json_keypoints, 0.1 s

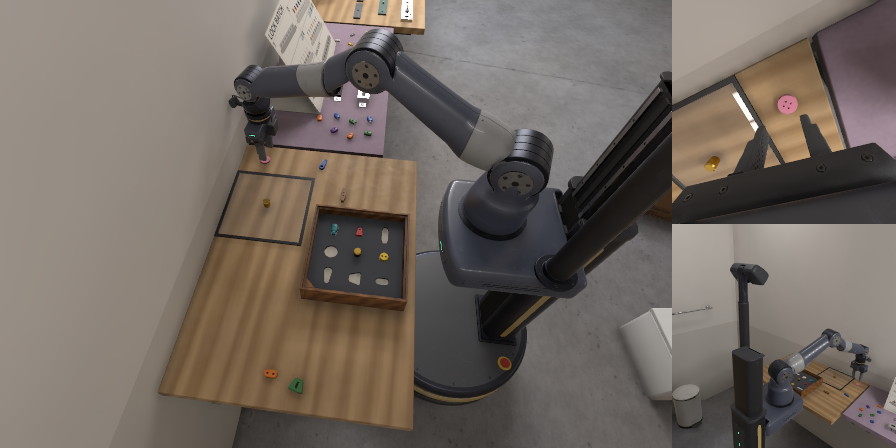R 673 -189 57, -1 1 -100, -14 -99 -1, 44. Base. Camera 382 596 871, 6 -56 -83, -99 -12 1
{"arm": {"points": [674.4, -190.2, 177.4, 677.6, -157.5, 57.6, 668.8, -221.0, 57.2]}, "base": [0.0, 0.0, 0.000]}

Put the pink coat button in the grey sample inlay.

{"arm": {"points": [686.8, -200.9, 157.4, 688.3, -168.9, 37.4, 684.9, -232.9, 37.4]}, "base": [0.1, 0.0, 0.000]}
